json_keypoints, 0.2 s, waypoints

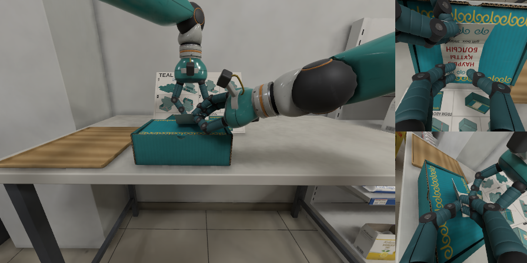R 555 37 116, 54 78 -31, 71 -24 66, 0, tips 0 -6 144, 12 4 146, -12 5 146. L 625 67 112, 0 0 -100, -7 100 0, 19, tips 0 19 146, 12 -18 147, -12 -18 146. Base. Head 5 18. Camera 196 9 193, 95 9 -30, 9 -100 0
{"right": {"points": [490.1, -56.2, 153.4, 548.2, 39.7, 109.6, 562.5, 35.0, 122.8], "thumb": [0.0, -6.2, 144.0], "index": [11.5, 4.0, 146.1], "middle": [-11.5, 5.1, 145.7]}, "left": {"points": [625.1, 66.6, 232.0, 624.0, 86.8, 112.1, 626.8, 47.4, 112.0], "thumb": [0.0, 18.8, 145.6], "index": [11.5, -17.8, 146.5], "middle": [-11.5, -17.8, 146.4]}, "base": [0.0, 0.0, 0.000], "head": [0.091, 0.308]}

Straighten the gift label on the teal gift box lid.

{"right": {"points": [488.6, -55.2, 153.4, 548.4, 39.7, 109.6, 562.6, 34.8, 122.8], "thumb": [0.0, 20.9, 126.8], "index": [11.5, -22.9, 129.1], "middle": [-11.5, -18.0, 131.4]}, "left": {"points": [624.3, 65.5, 225.0, 623.1, 85.8, 105.1, 625.9, 46.2, 105.0], "thumb": [0.0, 19.0, 145.7], "index": [11.5, -17.9, 146.2], "middle": [-11.5, -17.6, 147.1]}}
